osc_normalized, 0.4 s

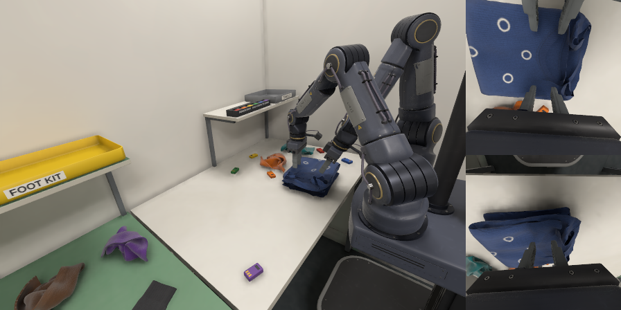R 328 -51 102, 42 4 -91, -9 100 0, 31. L 445 -38 99, 0 0 -100, -9 100 0, 30. Base. Camera 36 784 563, 65 -65 -41, -73 -67 -9

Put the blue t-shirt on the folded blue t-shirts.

[0.002, 0.029, -0.127, -0.003, -0.024, -0.013, 0.60, -0.005, 0.042, -0.137, -0.008, 0.000, 0.000, 0.60, 0.000, 0.000, 0.000]
